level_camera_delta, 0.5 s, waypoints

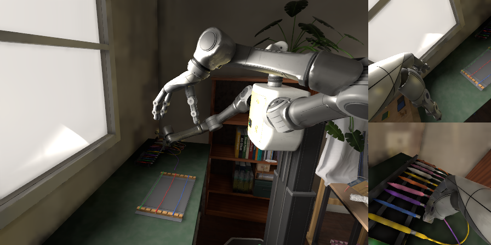R -146 695 1562, -25 97 6, 23 0 97, 0, tips 18 44 123, 20 58 124, 7 49 68, -11 47 60. L -14 170 628, 0 100 0, 93 0 -37, 104, tips 9 10 133, 25 -112 135, 6 -113 135, -11 -113 131. Base. Camera 718, 1 29 96, 100 -2 0

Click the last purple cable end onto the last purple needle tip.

R502500499500500500503t499492500i498507500m500500502r500499504 L501499500 B500500500
